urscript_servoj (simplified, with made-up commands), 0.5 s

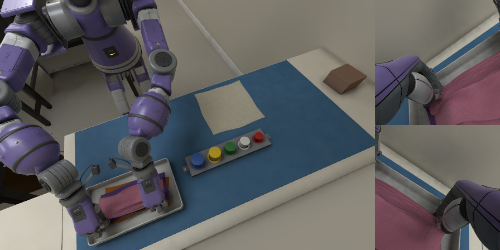R joints 114 26 -115 58 -107 36 -130, 710 -170 39, 0 3 -100, 100 0 0, 0, tips 10 43 122, 19 53 126, 4 59 124, -13 51 121. L joints 99 3 -79 43 42 -56 50, 710 4 39, 0 0 -100, -100 0 0, 0, tips 17 -50 121, 21 -63 125, 4 -59 124, -12 -58 122. Torso joints 411. Base. Camera 867 122 674, -53 12 -84, 35 93 -9
right: servoj([1.9982, 0.4454, -2.0000, 1.0120, -1.8710, 0.6314, -2.2611])
right: rq_move(255)
right: set_thumb([0.010, 0.043, 0.122])
right: set_index([0.019, 0.053, 0.126])
right: set_middle([0.004, 0.059, 0.124])
right: set_ring([-0.013, 0.051, 0.121])
left: servoj([1.7351, 0.0464, -1.3792, 0.7486, 0.7417, -0.9839, 0.8663])
left: rq_move(255)
left: set_thumb([0.017, -0.050, 0.121])
left: set_index([0.021, -0.063, 0.125])
left: set_middle([0.004, -0.059, 0.124])
left: set_ring([-0.012, -0.058, 0.122])
set_torso([0.411])
set_base([0.000, 0.000, 0.0000])

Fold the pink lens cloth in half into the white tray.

right: servoj([2.0195, 0.4677, -2.0056, 1.0648, -1.8955, 0.6461, -2.2254])
right: set_thumb([0.018, 0.064, 0.113])
right: set_index([0.020, 0.035, 0.118])
right: set_middle([0.004, 0.055, 0.122])
right: set_ring([-0.013, 0.050, 0.121])
left: servoj([1.7380, 0.0759, -1.3792, 0.8170, 0.7318, -1.0186, 0.8939])
left: set_thumb([0.018, -0.063, 0.114])
left: set_index([0.020, -0.049, 0.120])
left: set_middle([0.004, -0.056, 0.122])
